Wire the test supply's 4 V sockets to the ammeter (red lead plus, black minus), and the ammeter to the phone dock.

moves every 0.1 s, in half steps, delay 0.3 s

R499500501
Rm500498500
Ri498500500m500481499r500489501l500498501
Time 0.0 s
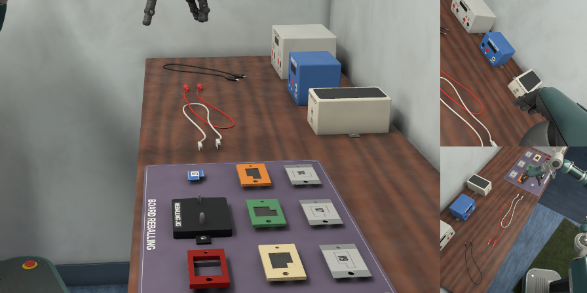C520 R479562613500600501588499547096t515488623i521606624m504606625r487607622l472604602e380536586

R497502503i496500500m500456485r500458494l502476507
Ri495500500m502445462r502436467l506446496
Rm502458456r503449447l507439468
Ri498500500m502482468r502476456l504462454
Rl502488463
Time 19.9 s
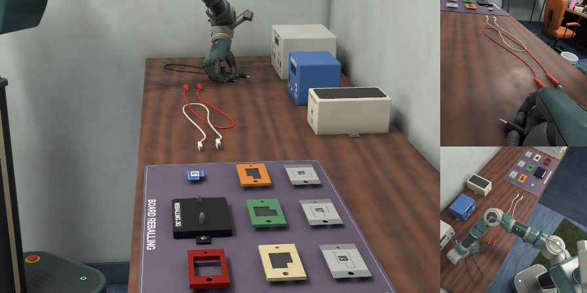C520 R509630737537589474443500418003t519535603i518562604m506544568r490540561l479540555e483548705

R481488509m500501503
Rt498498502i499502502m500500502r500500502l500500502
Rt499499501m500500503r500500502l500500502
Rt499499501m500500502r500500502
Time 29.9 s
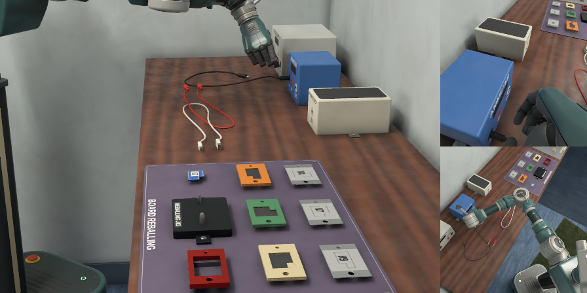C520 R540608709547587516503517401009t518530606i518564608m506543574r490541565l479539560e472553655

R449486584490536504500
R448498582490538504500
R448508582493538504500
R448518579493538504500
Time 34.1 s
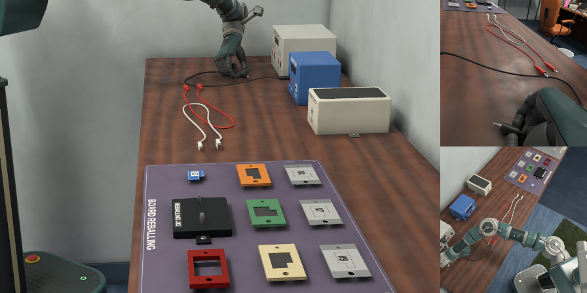C520 R518630748536589473440500420002t518534606i518558607m506543574r490540566l479539560e480555718

Rt500504499i501496499m500500497r500500497l501500497
Ri500496500m500500497r500500497l501501497
Rm500500497r500500497
hold
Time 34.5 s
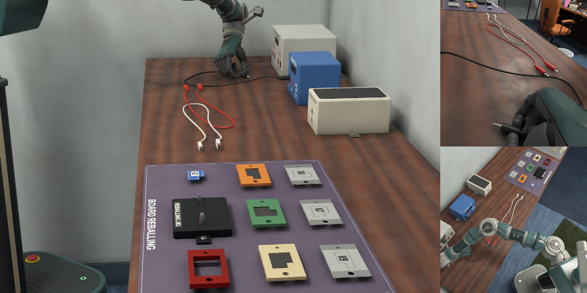C520 R518631749536589473440500420001t519535604i519558606m507543571r490540563l479539557e480555718

Rt499504499i500496499m500500497r500500497l500500498
R496494498500496500500
R497472497501492499500
R497454494503486497500t500504499m500500497r499501498l500501498
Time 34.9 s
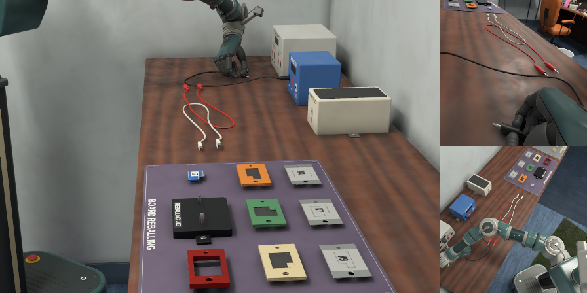C520 R518631748536589473440500420000t518535605i519557606m507543568r491540560l479540554e480555718

R498452491506476495500t501502500i501498500m500501498l500501499
R503462489507466496500i500498500m500501500r499502500l500501500
R511472488509462498500m500501502r500501502l500500501
R516484491509462498500t500502499l500500502
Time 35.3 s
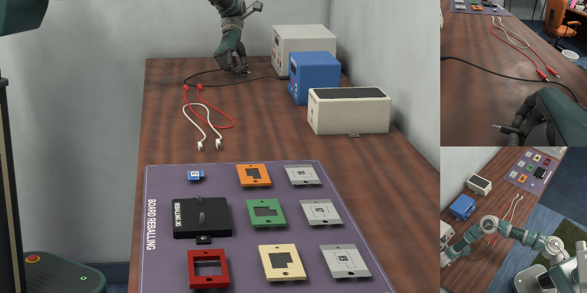C520 R518624748539589478447502415000t518535606i518557607m507543565r490540557l479540552e482549712

R520492490509464498500m500500502r500500502
R523500490509464498500
R529504490509462498500
R532508490510464499500
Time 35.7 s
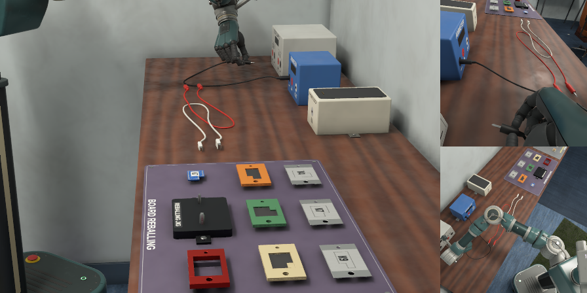C520 R522619747545589495473509404002t518535606i518558608m507544566r490542559l478541553e483546701

R532508490508470500500
R532510493507478499500
R531510499504488499500
R523506501
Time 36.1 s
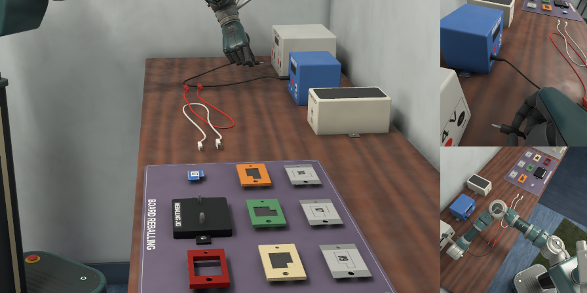C520 R529620745545589513498515401001t518535606i518558608m507544567r490541560l478541554e483546691

hold
R499500499
hold
hold
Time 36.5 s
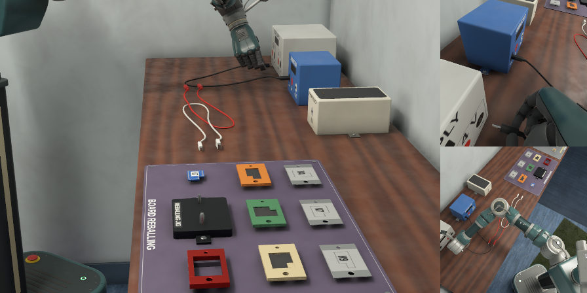C520 R535622746543588518506518402001t518535606i518558608m507544567r490541560l478541554e483546691

hold
R500498500499500499500
R507496502500500497500
R511498501500502497500
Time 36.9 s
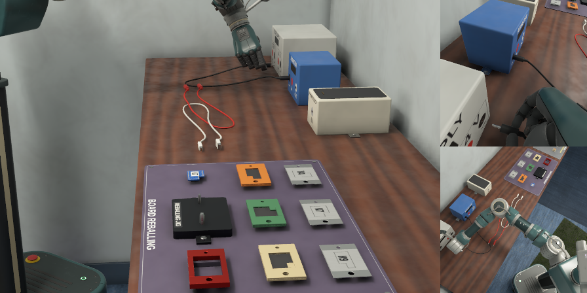C520 R535622745544588518506518402001t518535606i518558608m507544567r490541560l478541554e483546691

R510498499500504497500
R508500500500502497500
R508500500
R506500500
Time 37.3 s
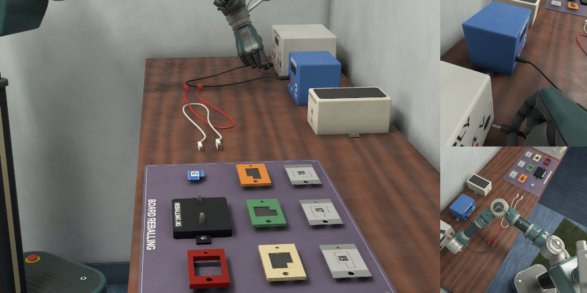C520 R538621746546587518505517402001t518535606i518558608m507544567r490541560l478541554e483546692

R504500499
R501500499
hold
Rt501502500i500497498
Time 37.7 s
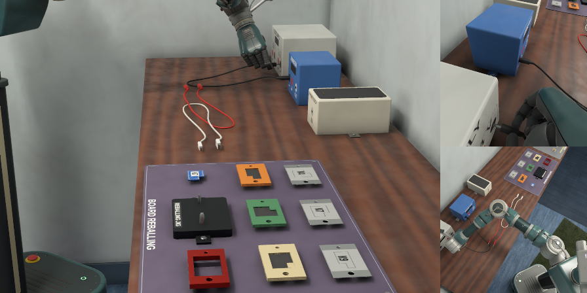C520 R540621746546587518505517402001t518535606i518558608m507544567r490541560l478541554e483547693

Ri501496497
Rt501504498i501495496
R497500500t502511495i502490494r500500499
Rt502512494i502489494m500500498r500501498l501500499
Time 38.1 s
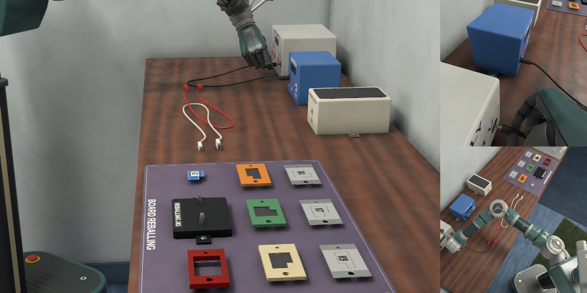C520 R540621746546587518505517402001t518535606i518557608m507544567r490541560l478541554e483547693

R503498500t502510496i502491496m500500497l500501498
R508498500i502491495r500501498
R513500502t502512494i502488493m500501498r500501498l500501498
R515500502t503514492i502486491
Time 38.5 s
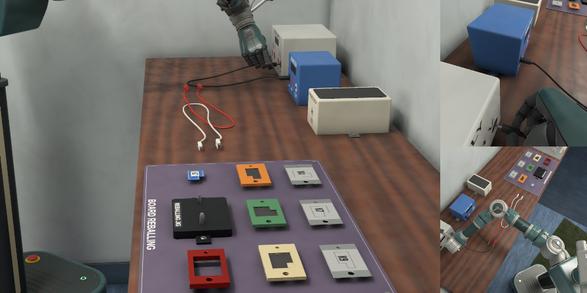C520 R540621746546587518505517402000t517536606i519557607m507544565r490542558l478541553e483547693

R515498502t504516491i502484489
R515498505t505518489i499482486m500500499r500500499
R514500504t505520487i502480485
R514500501t505522485
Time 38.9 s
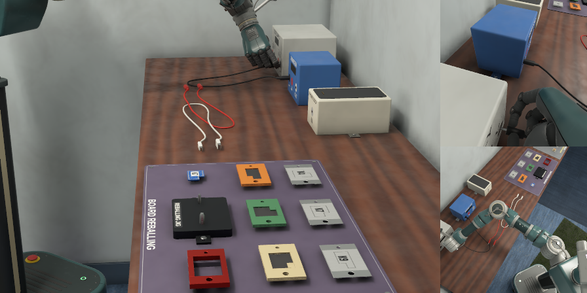C520 R544621746546587518505517402001t517535606i519557608m507545563r490543557l478542551e483547695

R510498499t504520487
Ri505480485
R503498500
hold
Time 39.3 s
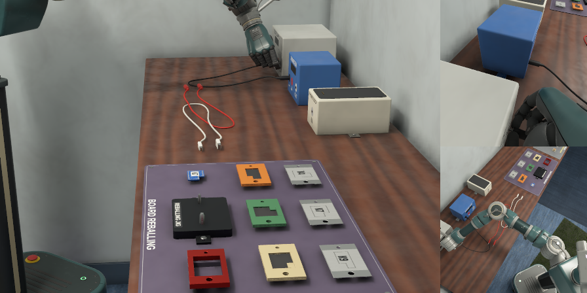C520 R545621747546587518505517402000t518537606i519557608m507545563r490543556l478542551e483547696

Rt503515491i503484490
R499500499t501505497i501494497
R496500498t500499500i500501500
Rt500499500
R497502500t500498500i500502500
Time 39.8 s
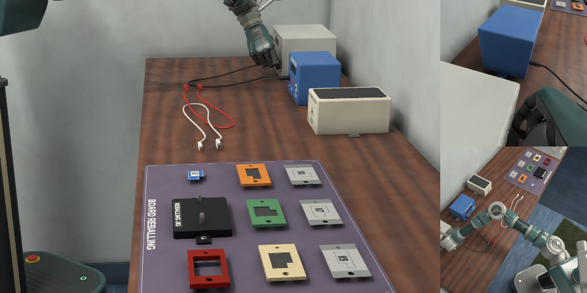C520 R545621747546587518505517402000t518536606i519557608m507545563r490543556l478542551e483547696

Rt500497501i500502500
R496500498t500494501i499506500m500499502r500499501l500499501
R492488497t500493502i499506500m500499506r500497503l500500503
R488474495t500494501i499504500m500498507r500498506l500499504
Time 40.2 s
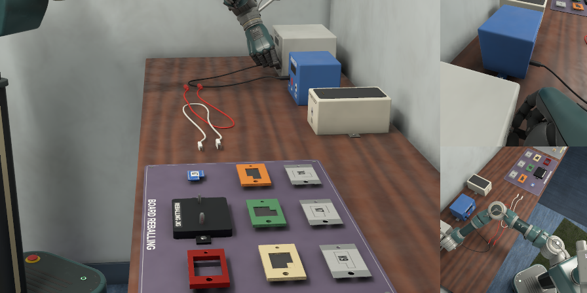C520 R546621747546587518505517402004t517534606i518560608m507545563r490543556l478542551e483547696

R478462493t500498500i500501500m500499507r500500505l501497504
R471458491t500501500m500500506r500500503l501498505
R466460493i500499500r500500502
R468468494r500500502
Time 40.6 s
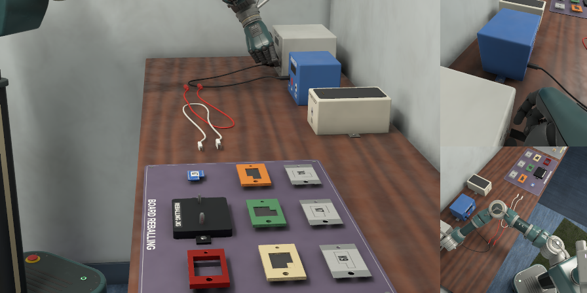C520 R543615746546587518505517402011t517528607i518565608m507543571r490541562l478539556e483546693

R479480497r500500502l500500502
R490494498r500500502
Rr500500502
hold
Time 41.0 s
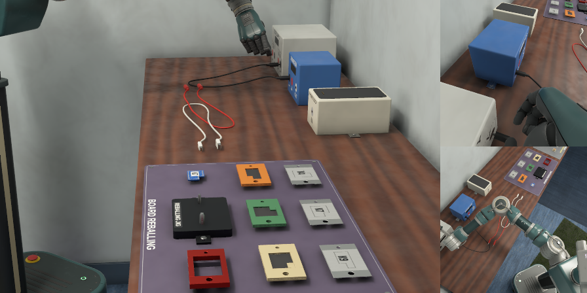C520 R538610745546587518505517402010t518529607i518564608m507543574r490541564l478539559e482544688

hold
Rt500497504i499504506
Rt500487513i497517515
Rt502471517i498532516
Rt499466512i499535508
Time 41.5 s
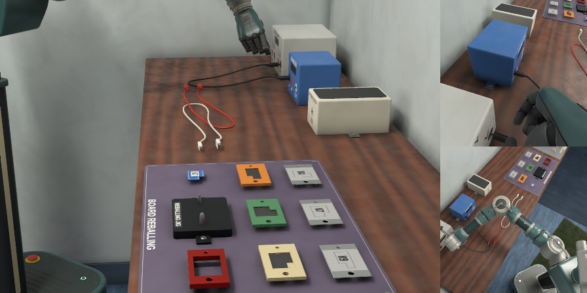C520 R538610745546587518505517402013t517528609i517567612m507543574r490541566l478539560e482544688

Rt499472503
Rt497485499
Rt498493499
Ri500501500
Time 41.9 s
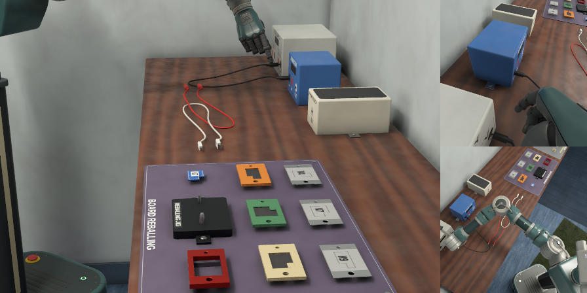C520 R538610745546587518505517402067t517492624i515604624m507543574r490541566l478539560e482544689

hold
hold
hold
hold
R489496499500496506500t500509502i500491502
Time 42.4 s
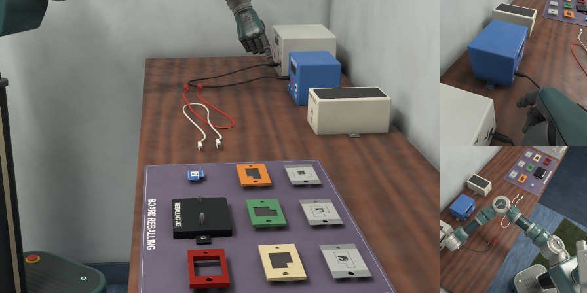C520 R538610745546587518505517402072t515488623i515606624m507543574r490541566l478539560e482544689

R482492498499492511500t500515502i500485502
R479494497499492514500t500516501i500484501
R482500498499492514500t500511500i500488500
R489502499t500509500i500489500
Rt500511500i500488500
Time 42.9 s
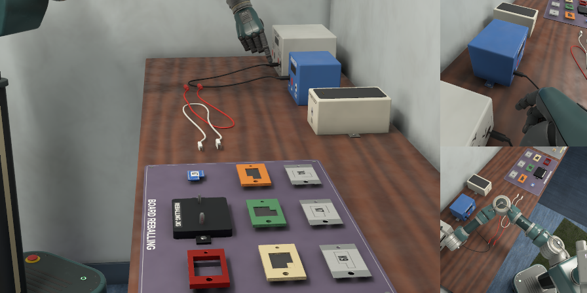C520 R535609745539590519508517402052t515501625i515591626m507543574r490541566l478539560e482543687

Rt500512500i500488500
R496500498t500510500i500488500
Rt500509500i500488500
Rt500509500i500494500
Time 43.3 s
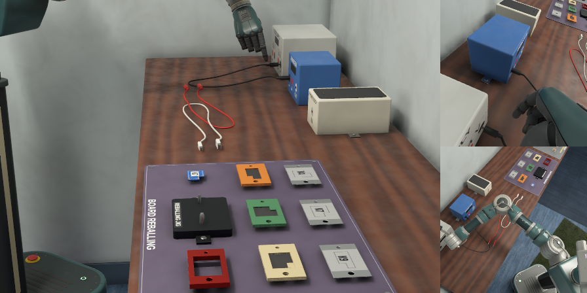C520 R534609745536591520510517402032t515514625i515577626m507543574r490541566l478539560e482543686

Rt500510500i500494500
Rt500505499i501492499
Rt501517495i503479494m500500498r500500498l501500498
R497502500t500501499i500499499m500500501r500500501l501500500
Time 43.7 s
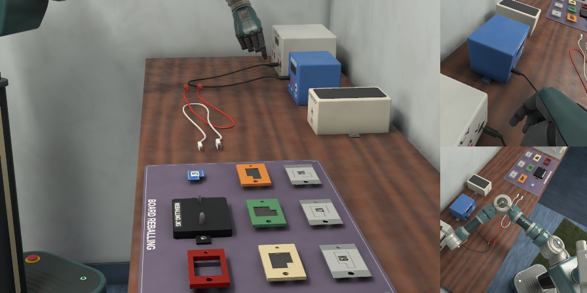C520 R534609745536591520510517402017t515523625i515567626m507543574r490541566l478539560e482543686

R499504499t500499501i499506501
R500508500t499494502r500500501l500500501
R500508500
R500508500
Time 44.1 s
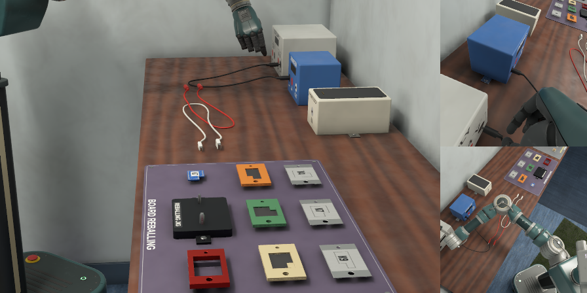C520 R534610745536591520510517402005t516531623i516559624m507543574r490540566l479539559e482543687

R499508499
R499508499
R499506499
R500506500
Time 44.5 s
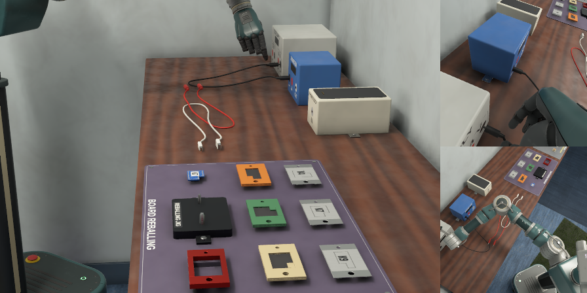C520 R535611745536591520510517402010t515529624i515563625m507544575r490541566l479539560e482544687

R500508500
R500508500
R499508499
R497508500
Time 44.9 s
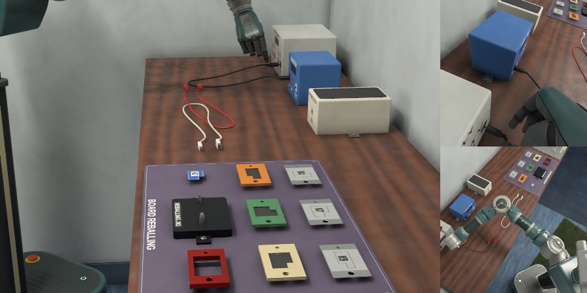C520 R536613745536591520510517402010t515529624i515564625m507544575r490541566l479539560e482544688

R497508500
R499508499
R499508499
R499508499
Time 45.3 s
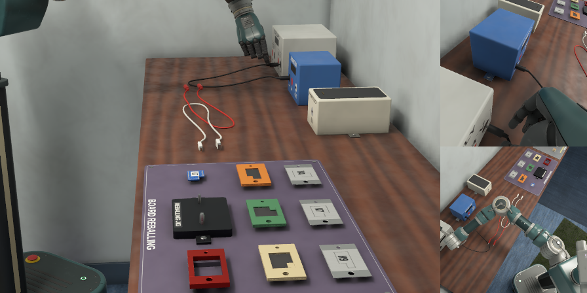C520 R536614745536591520510517402010t515529624i515564625m507544575r490541566l479539560e482545689

R497508500
R497508500
R499506499
R499504499
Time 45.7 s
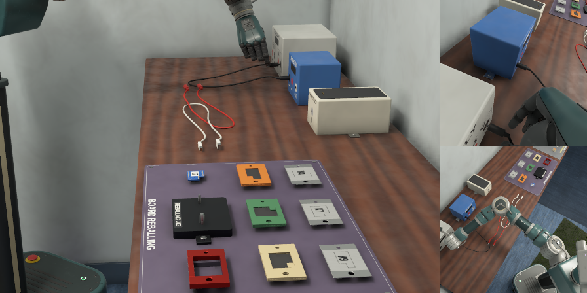C520 R537616745536591520510517402010t515529624i515564625m507544575r490541566l479539560e482545689

hold
hold
R496500498t500502500i500499500
Rt500505500i500496500
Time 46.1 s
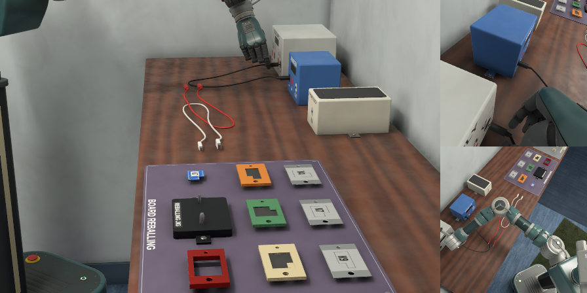C520 R537617745536591520510517402010t515529624i515564625m507544575r490541566l479539560e482546689

hold
Rt500504500i500496500
Rt500504500i501496500
Ri501496500
Rt500504500i501496500
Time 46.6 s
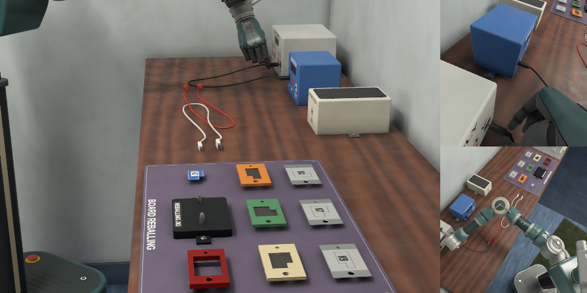C520 R537617745536591520510517402003t515534624i516560625m507544575r490541566l479539560e482546689

Rt500504500i500496500
Rt500504500i499500500
Rt500505500
Rt500506498i501493498m500500499
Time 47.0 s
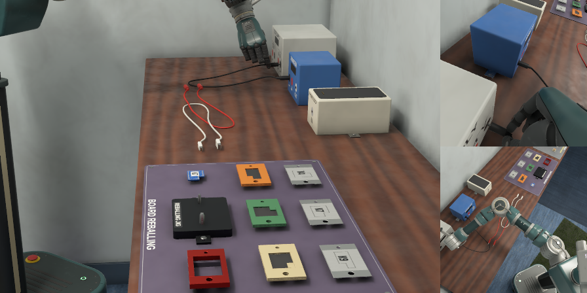C520 R537617745536591520510517402000t515536624i516556626m507544575r490541566l479539560e482546689

Rt502518492i504479492m500500497r500500498l500500498
Rt504529485i506468484r500500497
Rt505533483i507466481m500500497l501500497
Ri507468482m500500497r500500497
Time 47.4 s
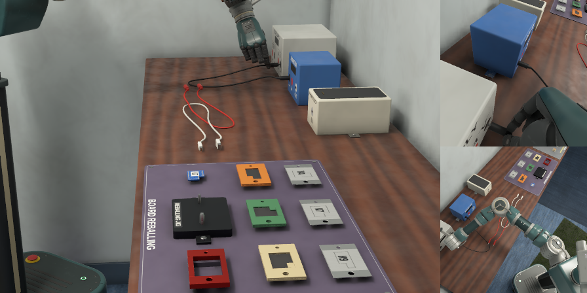C520 R537617745536591520510517402000t515539624i516555626m507544574r490541565l479539559e482546689

Rm500500497r500500497l501501497
Rt504527486i506473484m500500497
Rt504523489i505476487m500500497r500500497l500500498
Rt504518492i504480490m500500497l500500498
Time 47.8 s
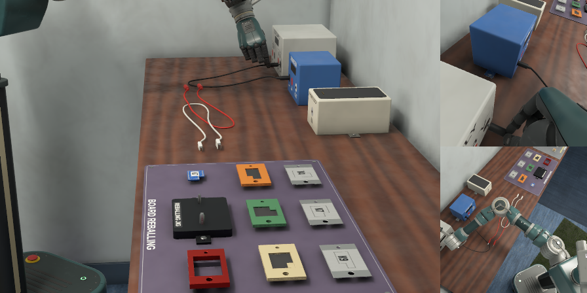C520 R537617745536591520509517402000t515544622i517550624m507544570r490540562l479539557e482546689

Rt504515494i503483492
Rt503510496i502488495m499500500r499500500l500501500
Rt503499500i500499499m500500505r499500503l500500502
Rt502490501i498508500m500500506r500500504l500499505
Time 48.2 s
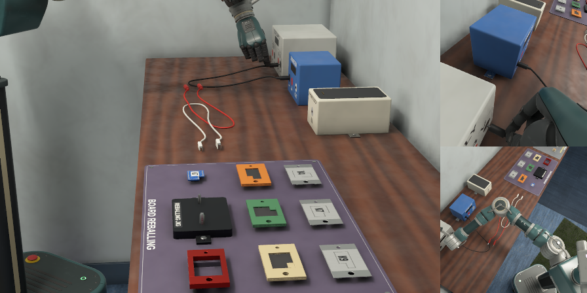C520 R537617745536591520509517402000t513544623i517551625m507544566r491540559l479540553e482546689

Rt502489502i499509501m500500503
Rt501490502i499509501m500500502r500500502l500499504
Rt500495501i499506501m500500502r500500502
Rt500499500i500502500r500500502
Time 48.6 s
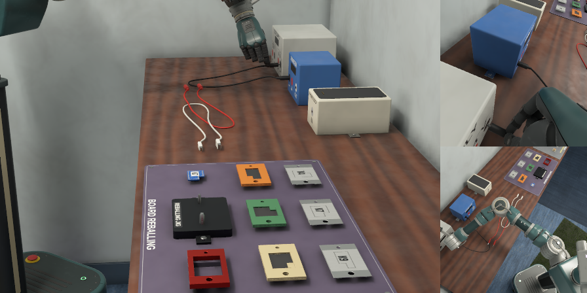C520 R537618745536591520510517402002t515534624i516559625m506544571r490540563l479539558e482546690

Rm500500502r500500502
R496500498r500500502
R496502498
R496504498
R496504498
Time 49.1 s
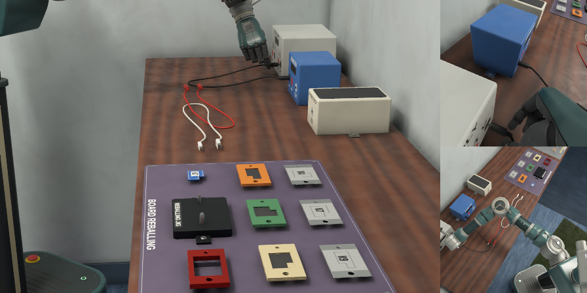C520 R537618745536591520510517402006t515532624i516562625m507544574r490540565l478539560e482546689

hold
R497502500t500502500i500498500
Rt500505500i500495500
hold
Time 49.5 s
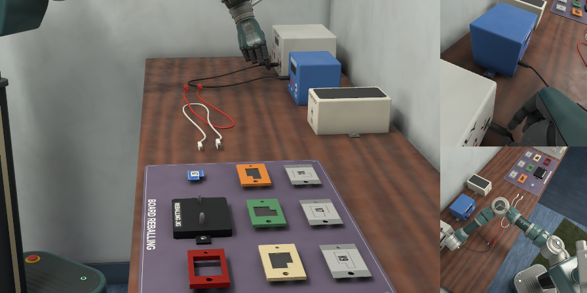C520 R537618745536591520510517402006t515532624i516562625m507544574r490540566l478539560e482546689

Rt500505500i501495500
Rt500505500i501495500
Rt500505500i501495500
Rt500502499i500498499
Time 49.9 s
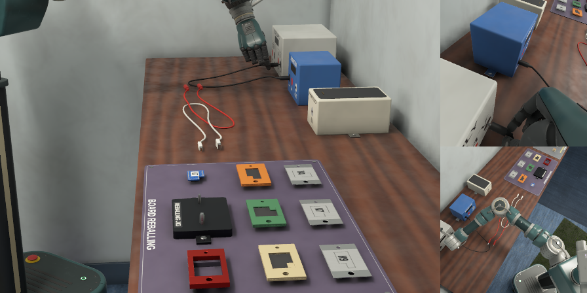C520 R537618745536591520510517402000t515536625i516557626m507544574r490540566l478539560e482546690

Rt501514495i502485495m500500499r500500499l501501499
Rt503527489i505473488m500500497r500500497l501500497
Rt504535483i507464481
Rt504528487i506471485m500500497r500500497l501500497
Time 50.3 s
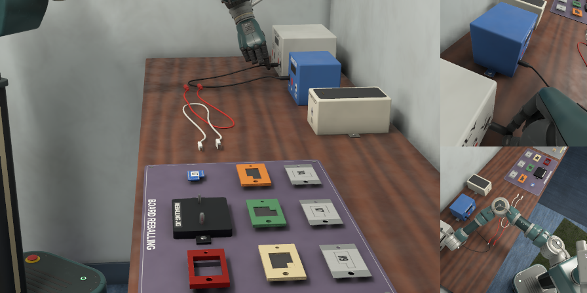C520 R537618745536591520510517402000t515538625i516556626m507544574r490540566l479539560e482546690

Rt502519492i504479491m500500497r500500497l501501497
Rm500500497r500500497
Rt502516494i503483493m500500497r500500497l500500498
Rm500500497r500500497l500500498
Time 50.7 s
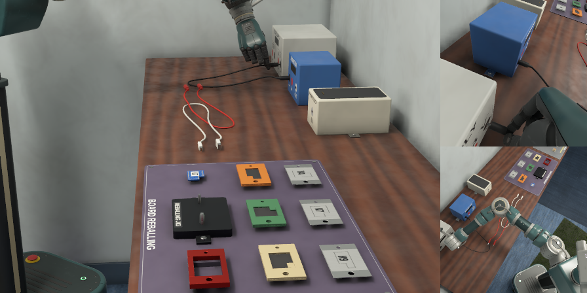C520 R537618745536591520509517402000t515540624i516554626m507544570r490540562l479539556e482546690

Rt502518493i504481492m500500497l500500498
R500496500t502520492i504479491m500500497r500501498l500501498
R504494502m500500497
R508494503t503522491i505477489m500501498r499501498
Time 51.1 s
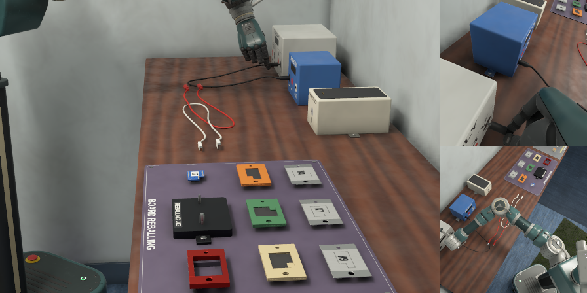C520 R537618745536591520510517402000t515540624i516554626m507544566r491540559l479540553e482546690

R512494505t504526489i506473487r499501499l500501499
R517496504t504529486i506469484m500501499
R520496504t505532483i507465480r500502499
R524496503t507534481i509461477
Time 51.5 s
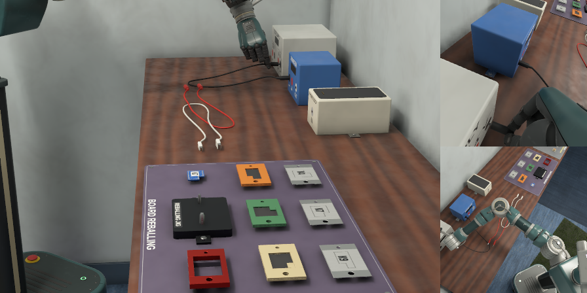C520 R537618746535592519509517402000t514542624i516555626m507545563r490541557l479541552e482546691

R528498504t508537478i510458473
Rt508537478
hold
hold
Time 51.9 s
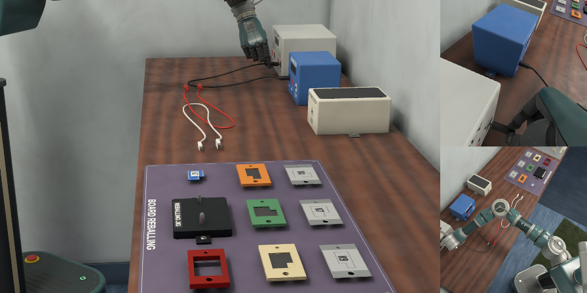C520 R538618746534592519509517402000t513544623i516556626m507545563r490543556l478541551e482546692

hold
hold
R527486500
R528486501
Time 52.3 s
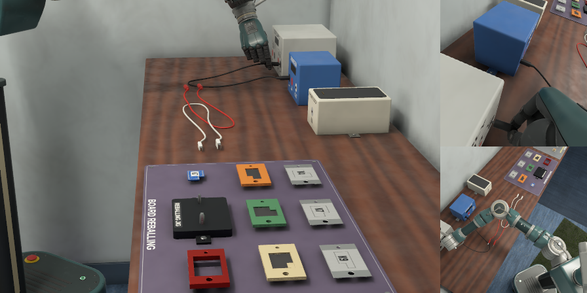C520 R538619746533592518509517402000t512548622i516555626m507545563r490543556l478541551e483547693

hold
R527482503t508530481i509459474
R528482504
hold
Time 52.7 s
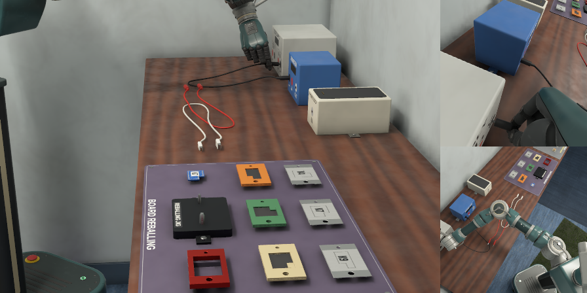C520 R538619747533592518508517402000t512549621i516555626m507545563r490543556l478541551e483547694

R527486500
R528490499
R530488494
R529486493
R527482492
hold
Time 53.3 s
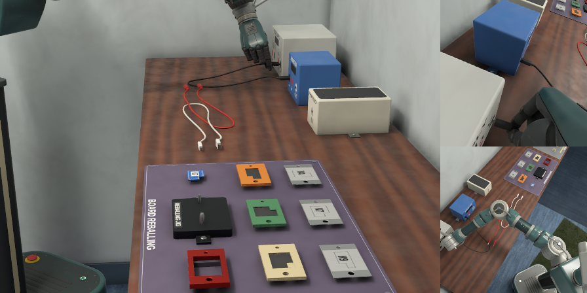C520 R538620747533592519508517402000t511550621i516555626m507545563r490543556l478541551e483547694

R517474498
hold
R510472499
R510476499
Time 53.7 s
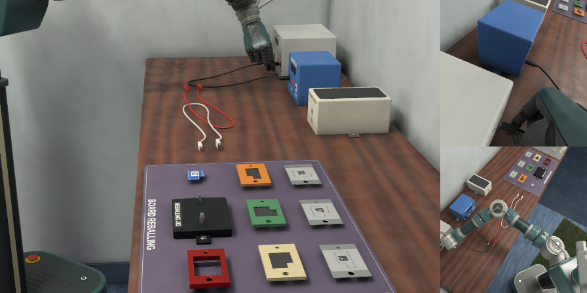C520 R541620746534592519509517402000t504549620i517552625m507545563r490543556l478541551e483547693

hold
hold
R513476499
R516476499
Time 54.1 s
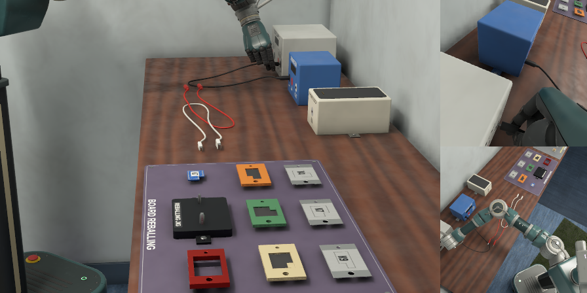C520 R541620746535592519509517402000t505549620i517552625m507545563r490543556l478541551e483547693

R515474502
R514472504
hold
hold
